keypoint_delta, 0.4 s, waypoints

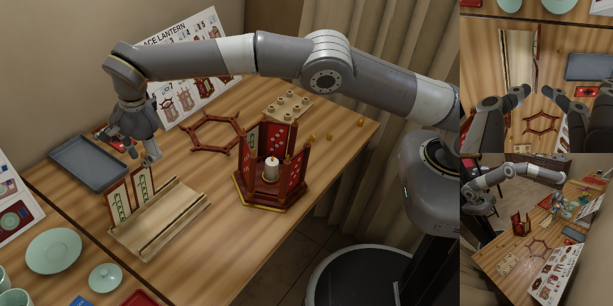R -216 756 769, -6 100 6, -78 -8 63, 20, tips 0 -23 175, 30 122 159, 0 20 178, -30 124 158. Base. Camera 969, 1 69 72, 100 -2 0

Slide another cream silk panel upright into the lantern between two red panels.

R498509500493499502500500496t500501500i500503497m500500500r500501499 B500500500
